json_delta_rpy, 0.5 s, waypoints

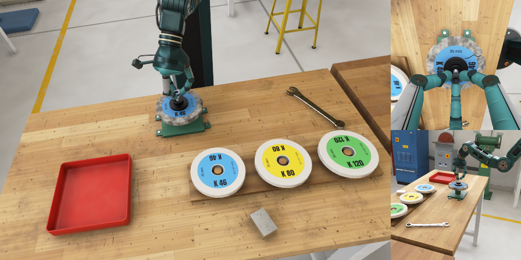R 524 -232 142, 0 0 -100, -74 67 0, 15, tips 0 -17 152, 14 8 152, -13 7 152. Base. Camera 1131 -342 697, -62 15 -77, 34 94 -9

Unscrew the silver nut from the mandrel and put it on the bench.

{"arm": {"position": {"x": 35.5, "y": 120.4, "z": -10.6}, "rotation": {"roll": 0.0, "pitch": 0.0, "yaw": -0.5}, "grip": 0.00, "thumb": {"thumb_x": 0.0, "thumb_y": 6.1, "thumb_z": -2.2}, "index": {"index_x": -8.6, "index_y": -3.7, "index_z": -4.4}, "middle": {"middle_x": 8.0, "middle_y": -4.0, "middle_z": -4.0}}, "base": {"forward": -0.1, "left": 0.0, "turn_left": 0.0}}
